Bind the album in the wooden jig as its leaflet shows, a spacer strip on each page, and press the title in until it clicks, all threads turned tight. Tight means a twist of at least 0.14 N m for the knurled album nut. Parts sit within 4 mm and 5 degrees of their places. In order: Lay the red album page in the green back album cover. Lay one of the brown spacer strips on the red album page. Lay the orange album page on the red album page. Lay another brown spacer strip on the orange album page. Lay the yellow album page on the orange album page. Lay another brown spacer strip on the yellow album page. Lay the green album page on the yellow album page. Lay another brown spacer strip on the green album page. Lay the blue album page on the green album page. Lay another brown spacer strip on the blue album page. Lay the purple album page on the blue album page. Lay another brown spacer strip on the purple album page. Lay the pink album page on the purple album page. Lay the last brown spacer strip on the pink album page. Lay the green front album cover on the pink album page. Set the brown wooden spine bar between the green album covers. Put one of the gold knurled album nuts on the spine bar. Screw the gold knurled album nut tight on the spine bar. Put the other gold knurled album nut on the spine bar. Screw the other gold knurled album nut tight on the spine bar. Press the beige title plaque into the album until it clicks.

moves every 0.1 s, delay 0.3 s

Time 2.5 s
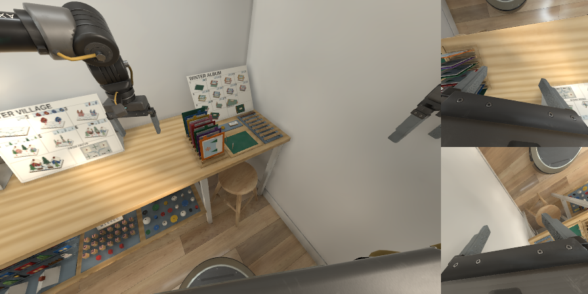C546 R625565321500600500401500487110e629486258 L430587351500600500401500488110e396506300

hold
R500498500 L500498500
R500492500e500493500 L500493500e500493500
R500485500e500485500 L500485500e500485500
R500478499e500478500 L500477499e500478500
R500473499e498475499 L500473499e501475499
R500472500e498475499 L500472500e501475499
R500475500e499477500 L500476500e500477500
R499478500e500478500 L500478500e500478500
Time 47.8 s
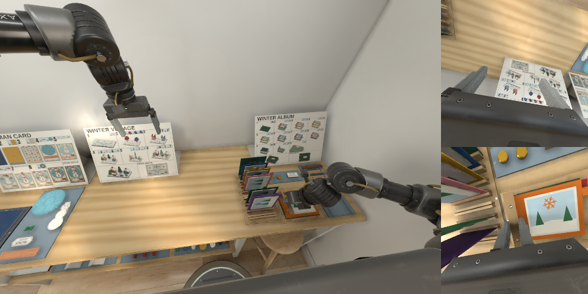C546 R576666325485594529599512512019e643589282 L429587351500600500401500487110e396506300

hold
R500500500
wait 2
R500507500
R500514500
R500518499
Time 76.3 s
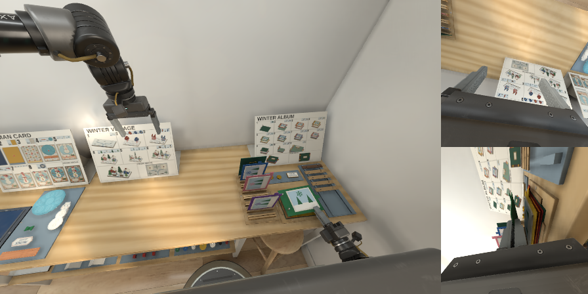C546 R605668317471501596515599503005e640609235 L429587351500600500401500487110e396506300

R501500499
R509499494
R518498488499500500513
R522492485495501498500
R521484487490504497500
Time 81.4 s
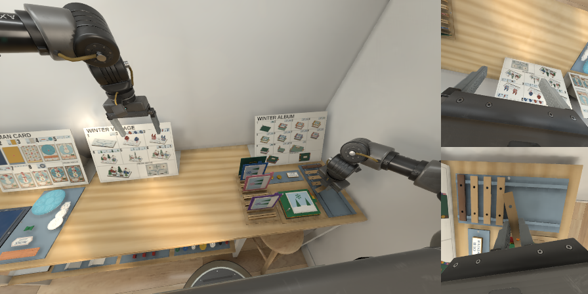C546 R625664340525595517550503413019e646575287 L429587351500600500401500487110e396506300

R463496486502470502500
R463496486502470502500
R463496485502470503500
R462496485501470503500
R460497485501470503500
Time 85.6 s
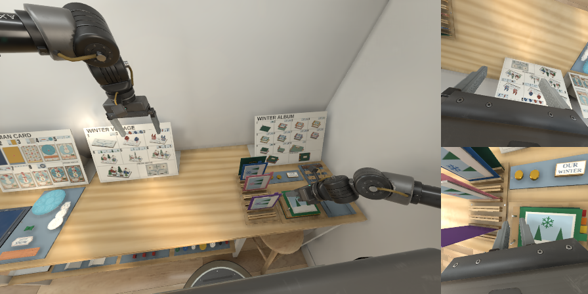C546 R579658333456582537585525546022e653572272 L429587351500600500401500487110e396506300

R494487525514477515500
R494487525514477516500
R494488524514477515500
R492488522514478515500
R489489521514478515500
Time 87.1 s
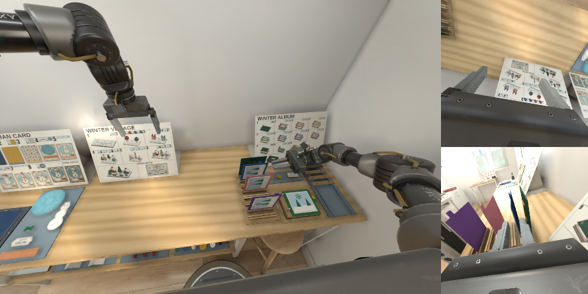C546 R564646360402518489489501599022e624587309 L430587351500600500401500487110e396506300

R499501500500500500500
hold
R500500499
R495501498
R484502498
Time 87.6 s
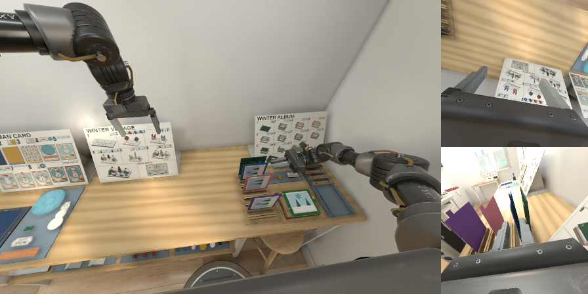C546 R563646360402518488488500599022e623588309 L430587351500600500401500487110e396506300

R475504497
R473504497
R480503497
R490502498
hold
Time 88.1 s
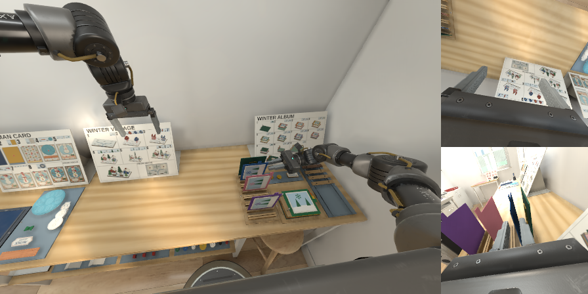C546 R555647359402518488488500599022e623590309 L429587351500600500401500487110e396506300

hold
R500500500500500500478
hold
hold
hold
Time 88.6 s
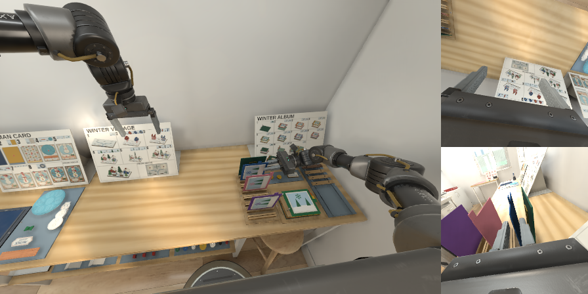C546 R552648359402518488488500599021e622591308 L429587351500600500401500487110e396506300

hold
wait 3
R503487500
R508474501
R522465502
R534464501500503501500
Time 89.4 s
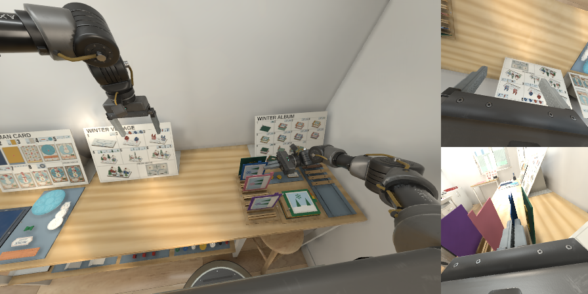C546 R553648359402518488488500599004e623590308 L429587351500600500401500487110e396506300

R541473495500511501500
R541483488500519501500
R538491483500526500500e547501425
R534494481500529500500e542490424
R530496480500530502500
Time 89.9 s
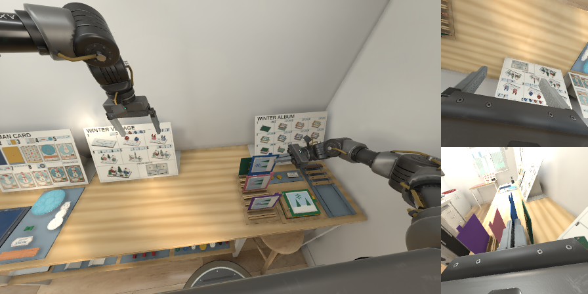C546 R566633358402518497497500600004e639583294 L430587351500600500401500487110e396506299

R528497480498530504500
R528500483494527509500
R528503485490523515500
R526507488487519520500
R524508490486516522500
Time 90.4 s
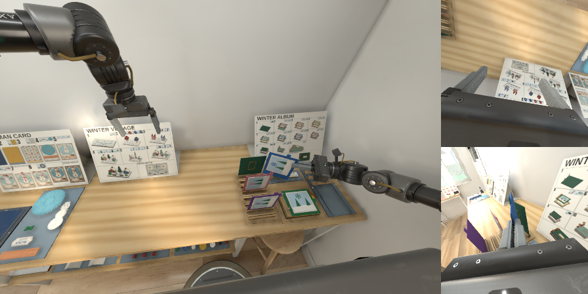C546 R582631349411517543544503590004e654576265 L429587351500600500401500487110e396506300

R523509491486515523500
R522510491486514523500
R520510490485514523500
R519511488485514523500
R518513486486514523500
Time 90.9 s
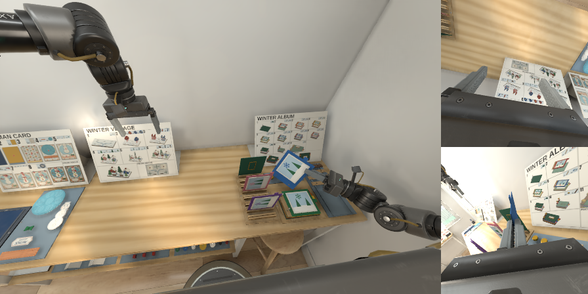C546 R595634344425502566561540568004e654581257 L429587351500600500401500487110e396506300

R516515483486514523500
R513517479486514523500
R510520475486513522500
R506524469486513522500
R502527465486513522500
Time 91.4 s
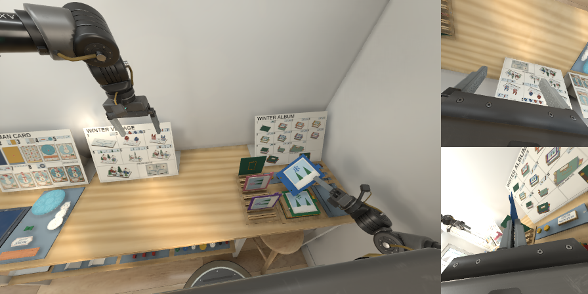C546 R604640337444495582550577539004e652589249 L429587351500600500401500487110e396506300

R499529465486513521500
R498529469488511519500
R498524480492508513500
R498517491495504508500
R499509498
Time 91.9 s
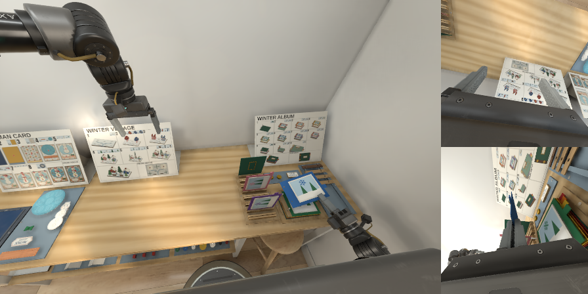C546 R606653321465499594522597509004e647598236 L429587351500600500401500487110e396506300

R499505500499501501500
hold
hold
R500500499
hold
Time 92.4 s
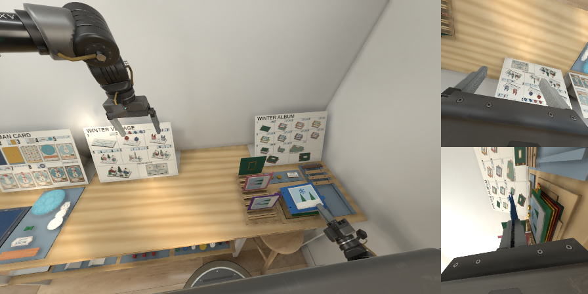C546 R605660317471502596513599502004e645602233 L429587351500600500401500487110e396506300

hold
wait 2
R500502500501500501500
R500504501
R500505501
R500505500
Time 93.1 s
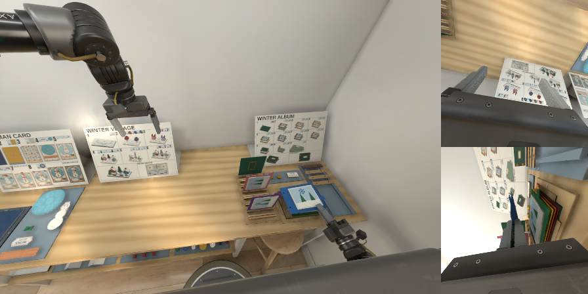C546 R605660317471502596512599502004e644603233 L429587351500600500401500487110e396506300

R500505500
R499505500
R499503500
hold
hold
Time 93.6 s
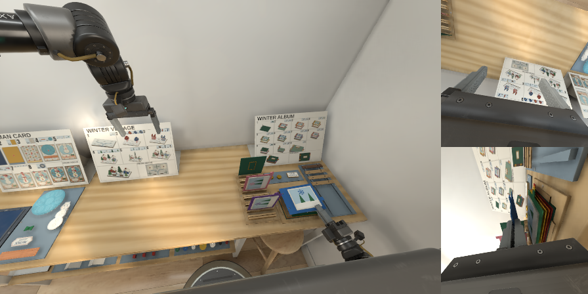C546 R605663317471501596512599502004e643605232 L429587351500600500401500487110e396506300

R500504500501500499500
R500508500501499498500
R499509500500500497500
R499508500500500497510
R500505500
hold
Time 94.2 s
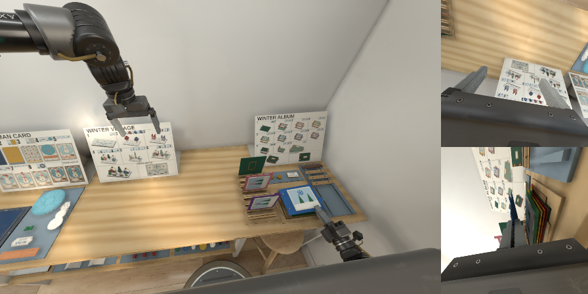C546 R605665317470501595514599503004e641607232 L429587351500600500401500487110e396506300

R500500500
R501500499
R509500494
R518498488499500500513
R522492486495501498500
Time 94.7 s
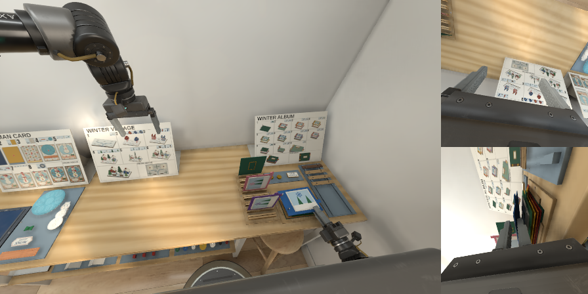C546 R605667317471501596516599503014e640608232 L429587351500600500401500487110e396506300

R521484488490504497500
R517475494483507495500
R513472502476509493500
R511480514472509492500
R511493524472509492500
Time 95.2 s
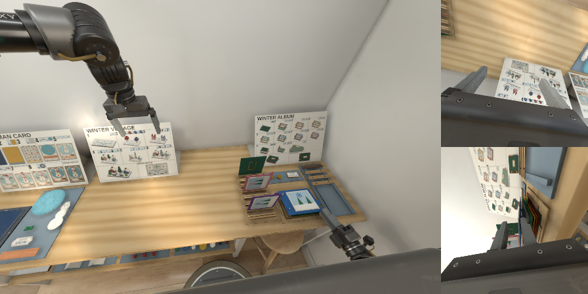C546 R614663312474511596518598493027e649594233 L429587351500600500401500487110e396506300

R514504532472509492500
R516509535473509491500
R516509532476508492500
R514507527480507493500
R512507523481506494500
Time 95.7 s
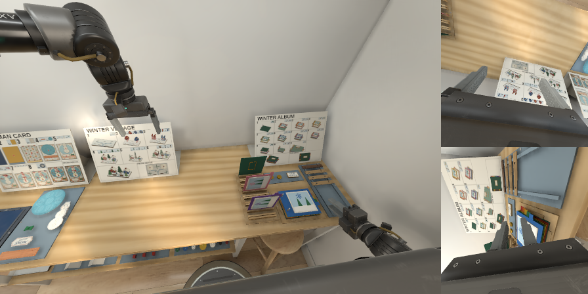C546 R620658322493556582526581447027e657565254 L430587351500600500401500487110e396506300

R511507522482506495500
R512506521482506495500
R513506520482506495500e491541509
R513507520482506494500
R512508522481506494500
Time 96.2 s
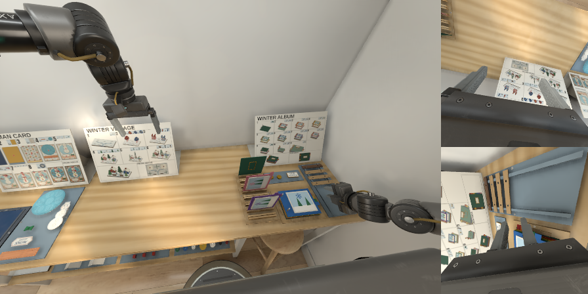C546 R626662336508580560525556421027e657566259 L430587351500600500401500487110e396506300

R511508524479507494500
R510509523479507494500e465540558
R509510521479506494500e465521562
R510510518481506495500e469501560
R508507512485505496500e476491548
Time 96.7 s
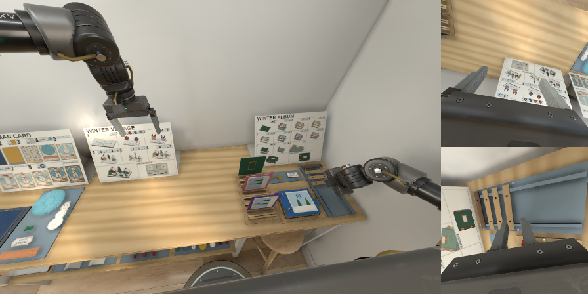C546 R633665347522592531519527406027e645590276 L429587351500600500401500487110e396506300

R507505506490503496500e484490532
R504503502494501497500e490493519
R502502501e495496510
hold
hold
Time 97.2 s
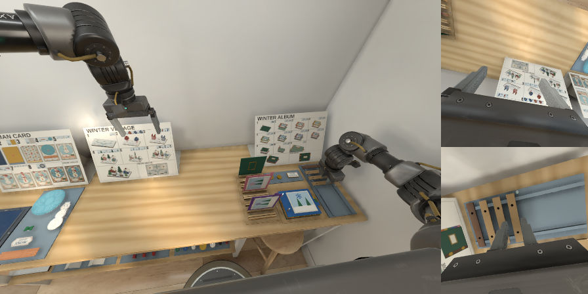C546 R638668354530595505512502401027e635588296 L430587351500600500401500487110e396506300

hold
R500509500e499500501
R500518499e497502502
R500520499e496504503
R500516500
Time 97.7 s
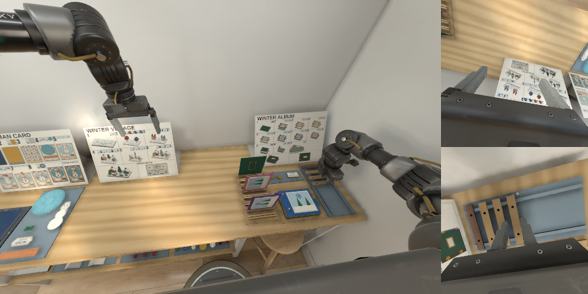C546 R638669354531595504512500401027e635587297 L429587351500600500401500487110e396506300

R500510500500500500500
R500505500500500500473
hold
R500500500
hold
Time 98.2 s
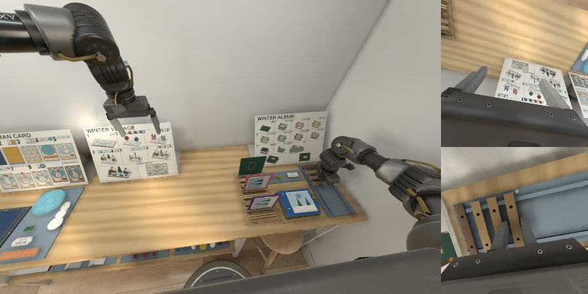C546 R638677354531595504512500401027e633589298 L429587351500600500401500487110e396506300

R500498500
R500487500
R498475499500498500500e508483500
R490470494500491501500e514475496
R480473488500484501500e518472491
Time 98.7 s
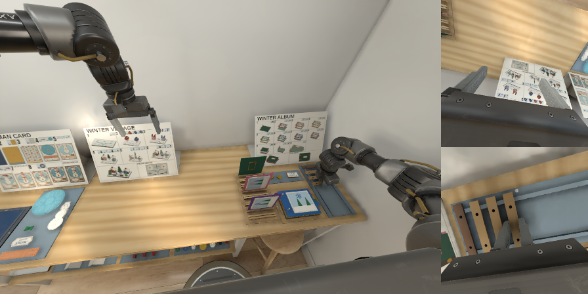C546 R638677354531595504512500401019e634588298 L429587351500600500401500487110e396506300

R472482484501477502500e518478486
R467490481501472502500e517485482
R465495479501471503500
R464497479501470503500
R463496480501470503500
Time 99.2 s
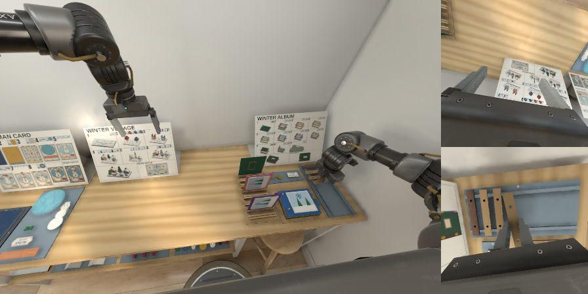C546 R630665350528595513536502407019e642577293 L430587351500600500401500487110e396506300

R463496479501470502500
R463496479501470502500
R463496479501470503500
R463496479501470503500
R463496479502470503500
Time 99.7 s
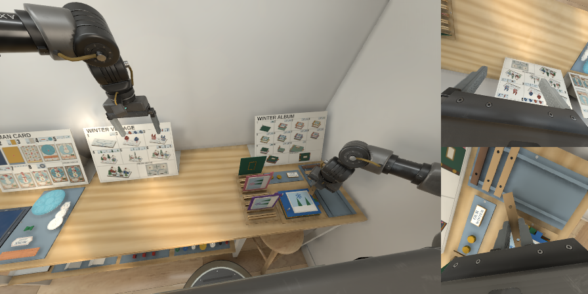C546 R612662339515596526577505436019e646575285 L429587351500600500401500487110e396506300

R461497479502470503500
R459499480501471502500
R456504484501474502500
R455508488501478502500
R466508493501485502500
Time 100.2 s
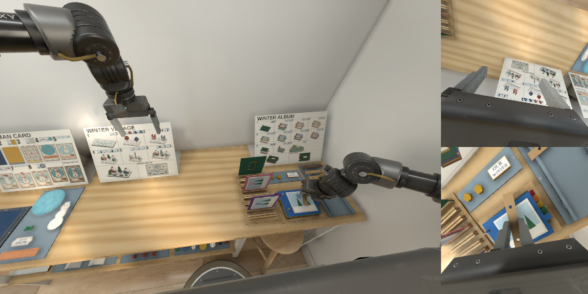C546 R593661329496595531598510483019e648575281 L429587351500600500401500487110e396506300

R479505497500492501500
R490503498500496500500
hold
R498500499
R499500500
